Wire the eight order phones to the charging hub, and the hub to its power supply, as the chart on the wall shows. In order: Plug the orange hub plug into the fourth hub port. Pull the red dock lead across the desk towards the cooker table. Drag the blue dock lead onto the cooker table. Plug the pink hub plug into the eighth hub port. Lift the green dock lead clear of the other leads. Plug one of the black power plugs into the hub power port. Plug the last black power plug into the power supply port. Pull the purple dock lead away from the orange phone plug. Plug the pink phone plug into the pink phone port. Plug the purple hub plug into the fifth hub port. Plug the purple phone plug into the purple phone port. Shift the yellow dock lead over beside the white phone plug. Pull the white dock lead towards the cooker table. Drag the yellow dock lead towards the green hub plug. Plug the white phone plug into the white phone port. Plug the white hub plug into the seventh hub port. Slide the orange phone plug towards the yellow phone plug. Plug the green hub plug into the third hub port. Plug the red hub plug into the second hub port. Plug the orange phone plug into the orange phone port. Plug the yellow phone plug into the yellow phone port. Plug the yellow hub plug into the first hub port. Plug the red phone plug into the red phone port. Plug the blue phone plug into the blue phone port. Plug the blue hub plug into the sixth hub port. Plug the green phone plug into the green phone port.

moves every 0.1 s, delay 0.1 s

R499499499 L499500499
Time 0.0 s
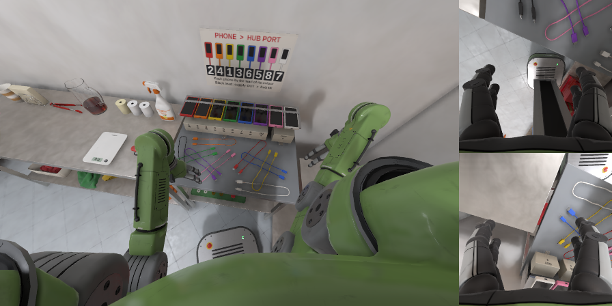C558 R607648334500600500402500479126t518426647i518574647m482574647r482426647e563608275 L453648307500600500598500521126t518574647i518426647m482426647r482574647e451613235

hold
hold
L500499499
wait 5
R498500501 L497500501
R486501511t500506500i500494500m500494500r500506500 L487501512500497500500
R472502524t500512500i500489500m500489500r500511500 L476502525500493500500
R462503533t500511500i500489500m500489500r500511500 L468503534500491500500
R457504534t500509499i500490499m500490499r500510499 L463503539501490500500
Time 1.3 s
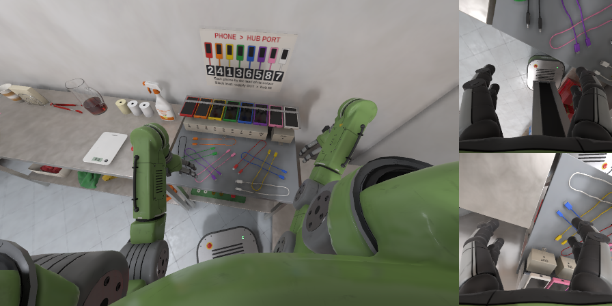C558 R599649341500600499402500479114t518435647i518565647m482565647r482435647e562609278 L446648315500600499596500527126t518574647i518426647m482426647r482574647e451613242

R452504528t500506500i500489500m500489500r500511500 L461503539501489500500
R449503520t500505500i500489500m500489500r500511500 L460502535501489500500e486496536
R446503511t500505500i500488500m500488500r500512500e484503498 L456502518501487501500e486496521
R444503504t500507500i500489498m500489498r500511498e483503494 L452503500502485501500e486501507
R444503500t500508500i500489493m500489493r500511493e484505495 L453504481502484501500
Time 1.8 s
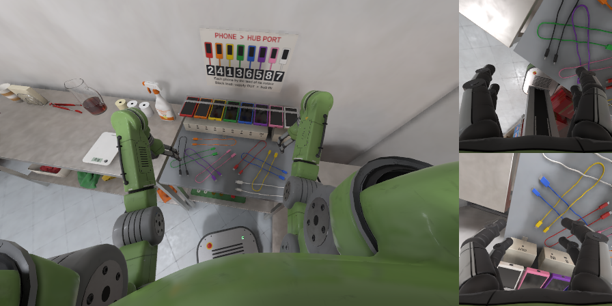C558 R572652352501600499402501479087t518446647i518548647m482548647r482452647e556612281 L424651329501600499588500547126t518574647i518426647m482426647r482574647e445612259

R444503500t500508500i500488487m500488487r500512487 L456504470501485501500
R444504500t500509497i500488486m500488486r500512486 L457504466500485501500
R444504500t500509494i500489491m500489491r500511491e486502499 L458505466500485501500
R445504499t500509490i500490496m500490496r500510496e486499498 L458506466500484501500
R445505496t500511487i500491499m500491499r500509499e486500498 L459505465500484501500
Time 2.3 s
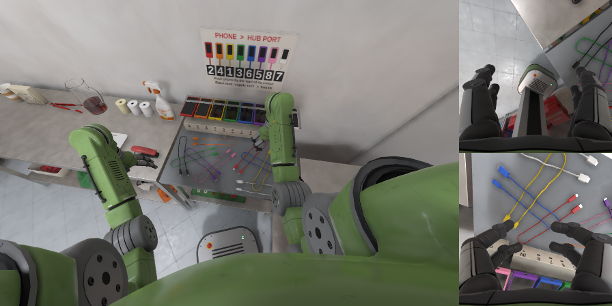C558 R542654354501600500402501479053t518460642i518529631m482529631r482471631e547614280 L401653315500600500571499571126t518574647i518426647m482426647r482574647e440614253

R445505491t500511490i500494499m500494499r500506499e486502497 L460505463499484500500
R446503488t500508495i500495500m500495500r500505500 L462505461499484500500
R451503488t500506498 L464505458499483501500
R460503489t500507499 L467505456499483501500
R478501493t500506500 L471505455500484501500
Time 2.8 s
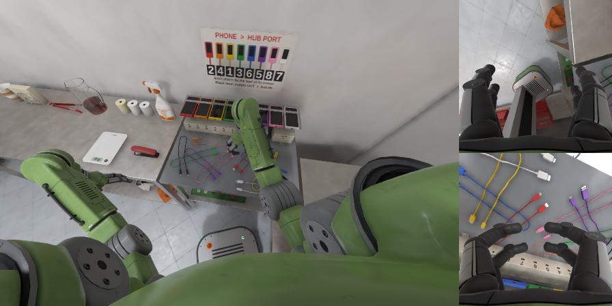C558 R514656349501600500402501479030t518474631i518520631m482520631r482480631e540615279 L380656294501600500546500589126t518574647i518426647m482426647r482574647e437616247

R493500497t500505500 L475505453500484501500
Rt500501499i500496498m500496498r500504498 L481505450499483501500e503500487
Rt500505497i500489495m500489495r500511495 L485504449499483500500e504499487
Rt500501500i500501500m500501500r500499500 L487505448499483500500e504501488
Ri500504502m500504502r500496502 L487506448499484501500
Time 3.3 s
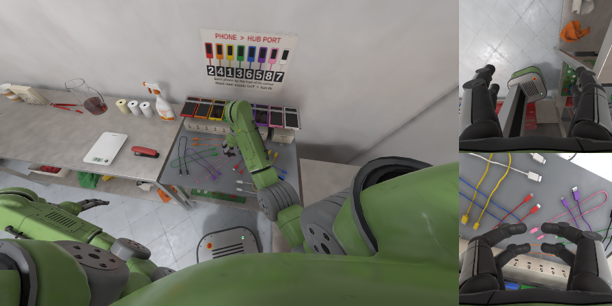C558 R510657348500600500402500479016t518482629i518514628m482514628r482486628e538616279 L368660268501600501516499599126t518574647i518426647m482426647r482574647e437618240

L485505448499484501500
Rr500498501 L485505448499483500500
L486504453499484500500
L488504461499487500500
L493501477
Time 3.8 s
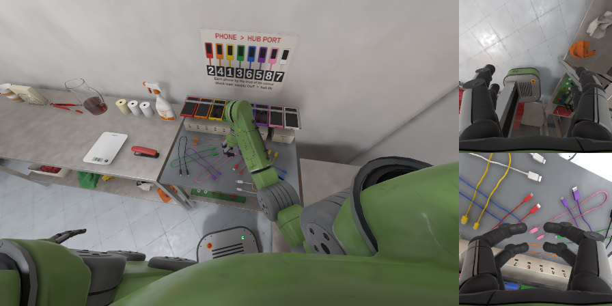C558 R510657348500600500402500479023t518481630i518520631m482520631r482481631e538616280 L360663242500600501486499599126t518574647i518426647m482426647r482574647e435619235

L498500492499498501500
hold
L502499500
hold
hold
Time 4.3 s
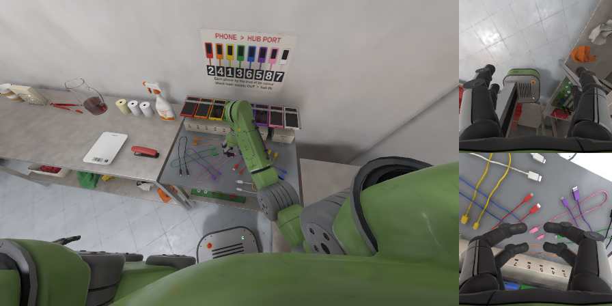C558 R510657348500600500402500479023t518481630i518520631m482520631r482481631e538616280 L359663238500600500482500598126t518574647i518426647m482426647r482574647e434619234

L501499499
R501499499 L502498499
R502499499
hold
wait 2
R501502499e500503500 L501502499e499502500
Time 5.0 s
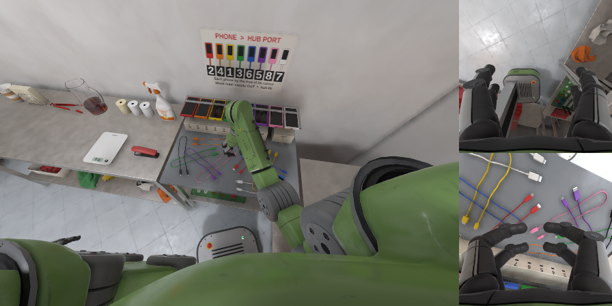C558 R510657348500600500402500479023t518481630i518520631m482520631r482481631e538616279 L359663238500600500482500598126t518574647i518426647m482426647r482574647e434619235

R501508499e500510500 L501509499e499508500
R501516499e500517500 L501516499e500515500
R501520500e500520500 L501520500e500519500
R501519500e500519500 L501518500e499519500
R501513499e500514500 L501512499e499515500
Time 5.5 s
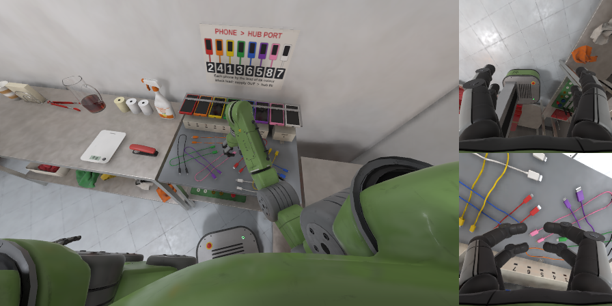C558 R510657348500600500402500479023t518481630i518520631m482520631r482481631e538616280 L359664238500600500483500598126t518574647i518426647m482426647r482574647e434619235

hold
hold
L501499499
hold
hold
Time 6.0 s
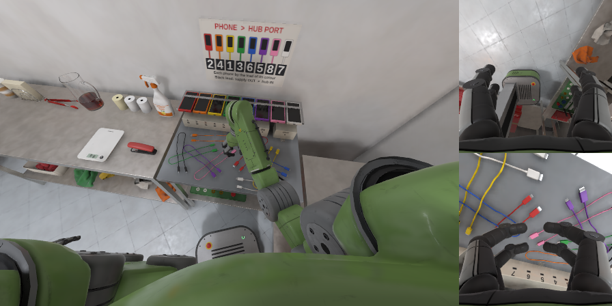C558 R510657348500600500402500479023t518481630i518520631m482520631r482481631e538616279 L359663238500600500482500598126t518574647i518426647m482426647r482574647e434619235

B501502499
B503508494
B508517486
B513527478
B518537471
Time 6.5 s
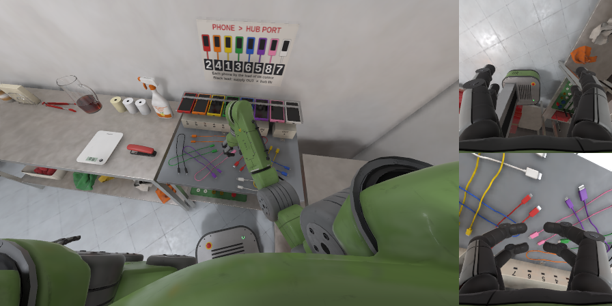C558 R510657348499600500402500479023t518481630i518520631m482520631r482481631e537616280 L358662238499600500482500598126t518574647i518426647m482426647r482574647e434619234

B521545465
B525551459
B527555456
B528557454
B528557455
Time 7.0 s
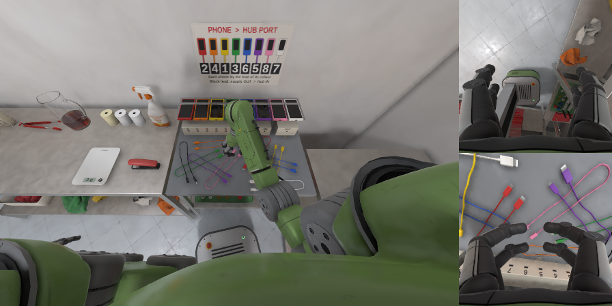C558 R511657348500600500402500479023t518481630i518520631m482520631r482481631e541616280 L359663238500600500482500598126t518574647i518426647m482426647r482574647e438619233

B527555456
B525551458
B522546463
B519539469
B514530476
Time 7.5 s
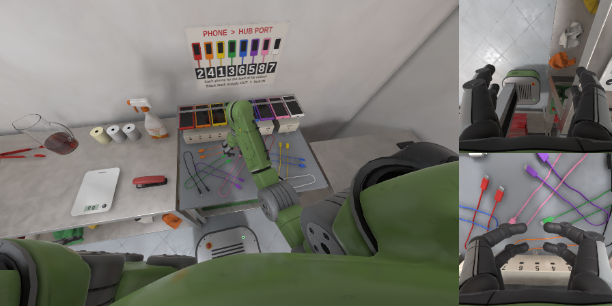C558 R511657348500600500402500479023t518481630i518520631m482520631r482481631e539616279 L360663238500600500483500598126t518574647i518426647m482426647r482574647e436619234

R503499499 B509520484
B504510492
hold
hold
hold
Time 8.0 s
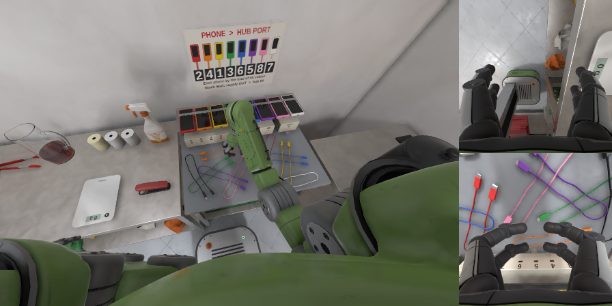C558 R511657348500600500402500479023t518481630i518520631m482520631r482481631e539616279 L360663238500600500483500598126t518574647i518426647m482426647r482574647e435619234

hold
hold
R488506503500485500500
R477512506500469500500
R471515507500461500500
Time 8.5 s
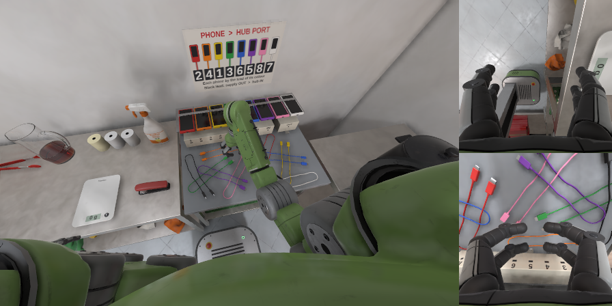C558 R507659349500600499406500465023t518481630i518520631m482520631r482481631e538616280 L359663238500600500483500598126t518574647i518426647m482426647r482574647e434619235

R471515507501460501500
R470515507501459501500
R469515507500459501500
R469515508500459501500
R470516508501459501500
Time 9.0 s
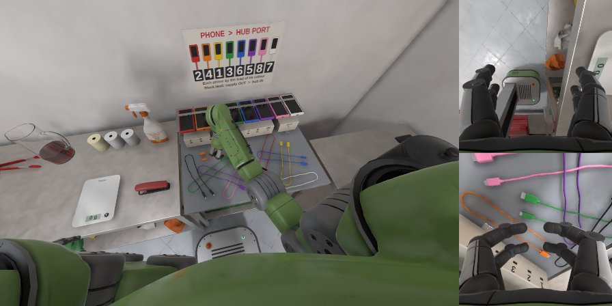C558 R491667353501600499455499411023t518481630i518520631m482520631r482481631e530616287 L359663238500600500483500598126t518574647i518426647m482426647r482574647e434619235

R472514508501459501500
R474513509501461501500
R479510514501472501500
R483507517501483501500
R491503512501492501500
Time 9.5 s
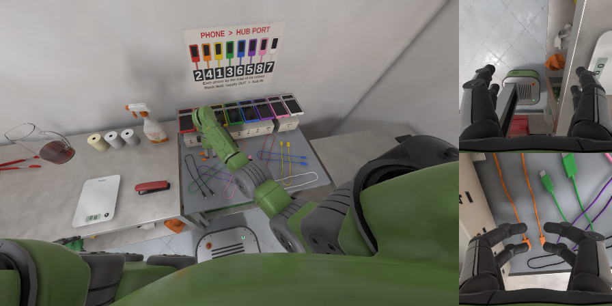C558 R477674360501600499517499401023t518481630i518520631m482520631r482481631e521613295 L360663238500600500483500598126t518574647i518426647m482426647r482574647e435619234

R498500503
R501499499
hold
R501501500t500499500i500501500m500501500r500499500
R500510501501501494500
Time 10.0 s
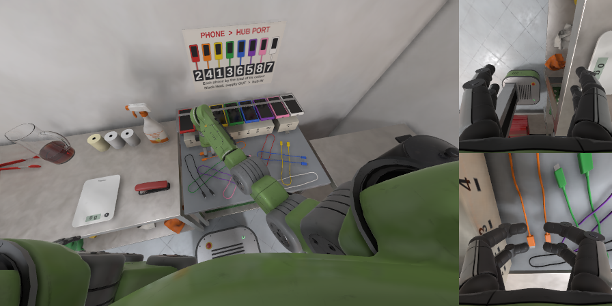C558 R475675362500600500521500402023t518481630i518520631m482520631r482481631e518612298 L360663238500600500482500598126t518574647i518426647m482426647r482574647e434619234

R499518502502503488500
R498519501503503488500
R499516500503501492500
R501512495501500496500
R503506492
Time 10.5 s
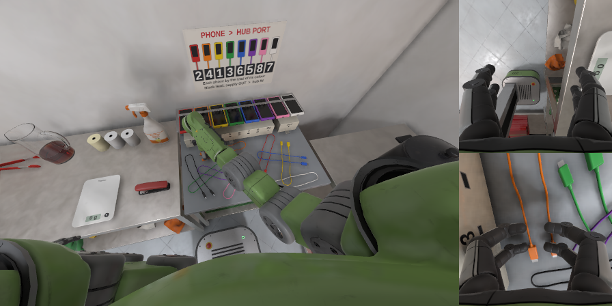C558 R475683362517599503518500402025t518480630i518521631m482521631r482480631e513611300 L360663238500600500483500598126t518574647i518426647m482426647r482574647e435619234

R504500492500500503500
R504495494499500507500i500499500m500501501r500501500
R503487499498500511500
R503482502498500513500e516499497 Le499501500
R502487501499500509500t500501500
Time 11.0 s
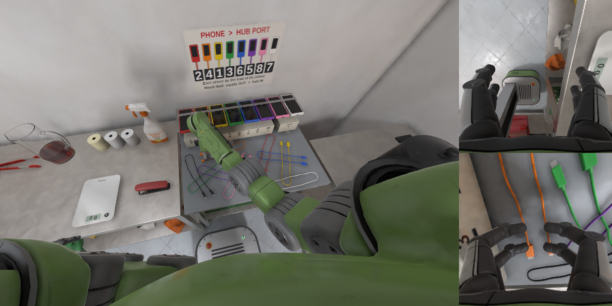C558 R475681360505600501518500402024t518480630i518520631m482520630r482481631e517613297 L360663238500600500482500598126t518574647i518426647m482426647r482574647e435619234

R502495500
hold
hold
R499507503501500494500t500498500i500502500m500502500r500498500
R498513505502500488500
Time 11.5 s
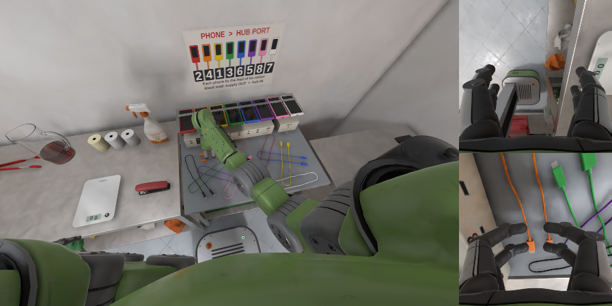C558 R476679361501600501518500402023t518481630i518520631m482520630r482481631e519614297 L360664238500600500483500598126t518574647i518426647m482426647r482574647e434620234

R498512504501500491500
R500509501
R501508499501500500500
R501506499501500500500
R501503499
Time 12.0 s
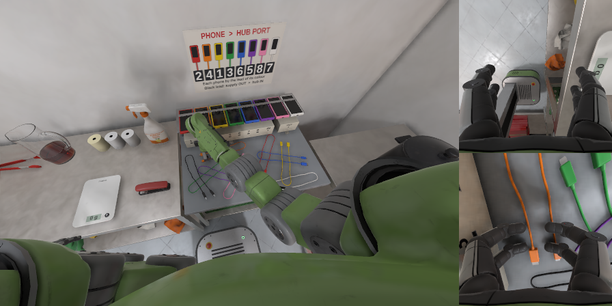C558 R475686362512599502518500402027t518479630i518522631m482522631r482479631e514612300 L360664238500600500483500598126t518574647i518426647m482426647r482574647e435620234

hold
hold
R501502499
R501504499m500500501r500499500
hold
hold
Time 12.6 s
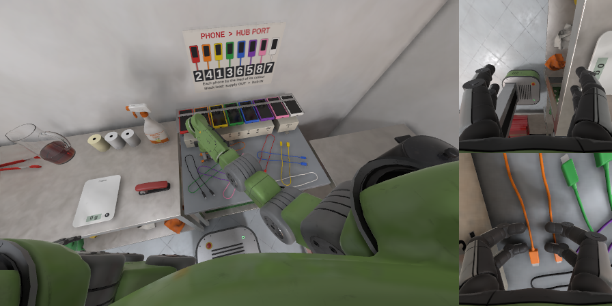C558 R475686363512599502518500402027t518479630i518522631m482522630r482479630e514612301 L360664238500600500483500598126t518574647i518426647m482426647r482574647e434620235

hold
R497503499499499506500t500501500i500499500m500499501r500500501
R493502499498499512500t500502499i500496498m500497499r500503499
R492501499499499509500t500506498i500491496m500492497r500508497
R493501498t500502501i500498501m500498501r500502501
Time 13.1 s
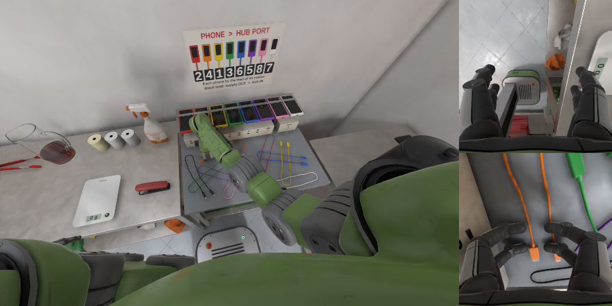C558 R472687362501600500519500402023t518480630i518519629m482520629r482481630e516614300 L360664238500600500483500598126t518574647i518426647m482426647r482574647e434620235

Rt500503501i500497502m500497502r500503502
Rt500502501i500498502m500498502r500503502
R501501499t500503501i500497502m500496501
Rt500504500i500496501m500495500r500505500
Rt500504500i500496501m500501500r500500499
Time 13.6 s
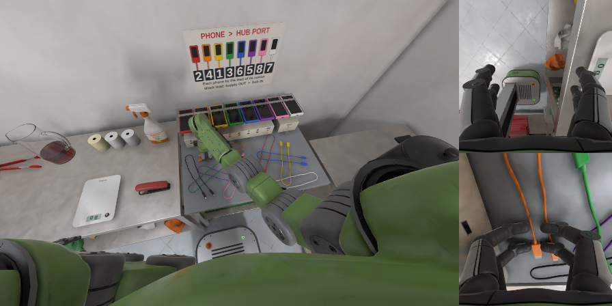C558 R470686362500600500519500402013t518485631i518514630m482515631r482485631e515614300 L360664238500600500482500598126t518574647i518426647m482426647r482574647e434620235

Rt500504500i500496501
Rt500504500i500496500m500501499r500500499
Rt500504500i500501501
Rt500504500
Rt500503500
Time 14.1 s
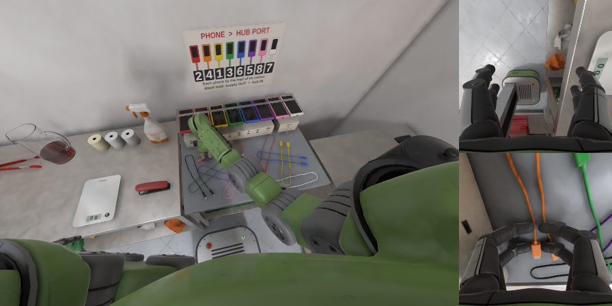C558 R470686362500600500519500402004t518492631i518512630m482516630r482485631e515614300 L360664238500600500483500598126t518574647i518426647m482426647r482574647e434620235

Rt500503500i500501501
Rt500503500
Rt500504500
hold
Rt500504500
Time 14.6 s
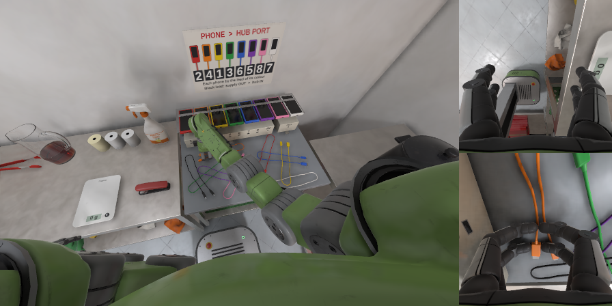C558 R470686362500600500519500402000t518497631i518512630m482516630r482485631e515614300 L360664238500600500483500598126t518574647i518426647m482426647r482574647e434620235

Rt500507494i500487493m500486493r500514492
Rt500515486i500474482m500473482r500527481
Rt500521478i500466470m500466471r500534470
Ri500467471r500533472
Rt500521479i500469473
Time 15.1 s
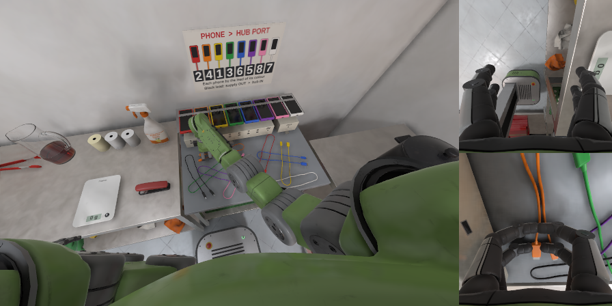C558 R470686362500600500519500402000t518499630i518509628m482515629r482487629e515614300 L360664238500600500482500598126t518574647i518426647m482426647r482574647e434620235

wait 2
Ri500469472r500534471
Rm500466471
R502499499
R503494499m500465471
R504484496
R506474493500502500500
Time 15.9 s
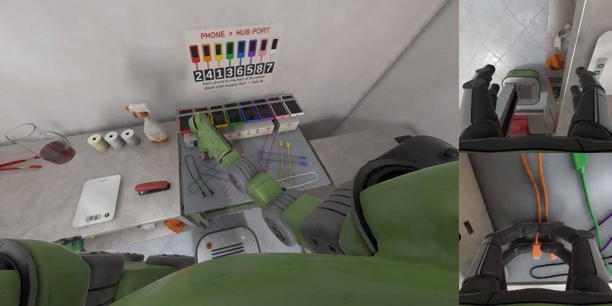C558 R471685362500600500519500402000t518499630i518509629m482515630r482488630e516614299 L360664238500600500483500598126t518574647i518426647m482426647r482574647e435620234

R512479489500511500500t500522479r500534470
R518489489500522500500m500465470
R520496493499533500500
R518498499499539500500i500468472
R518498503499541500500
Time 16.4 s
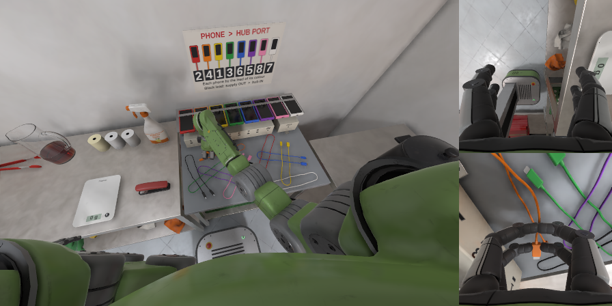C558 R478677358500600501482500402000t518499630i518509629m482514630r482488630e521616294 L360664238500600500482500598126t518574647i518426647m482426647r482574647e434620235

R520498504500542500500
R520498503500542500500t500522478
R519498503499542500500
R518499504499542500500
R516500506500540499500
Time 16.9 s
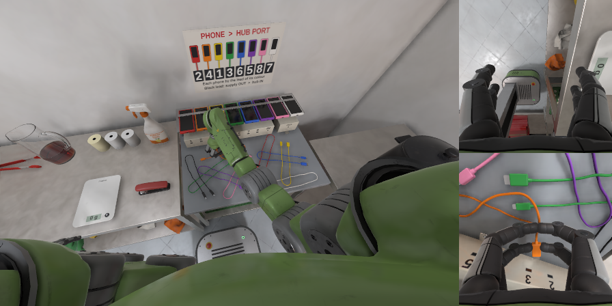C558 R488677360500600500418500443000t518499630i518509629m482514630r482488630e526620293 L360664238500600500483500598126t518574647i518426647m482426647r482574647e434620234

R512502512500530499500
R509504517500518500500
R506503512500508500500
hold
hold
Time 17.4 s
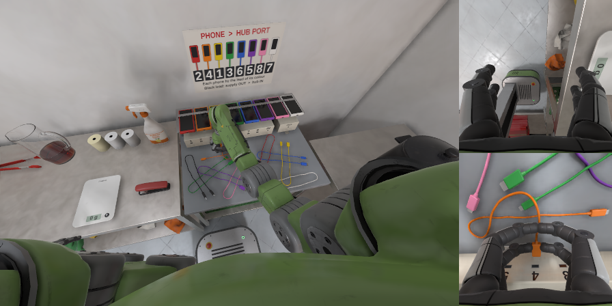C558 R493678366500600500402500479000t518499630i518509629m482514630r482488630e527620297 L360664238500600500483500598126t518574647i518426647m482426647r482574647e434620234

hold
R501499499
hold
hold
R500500505
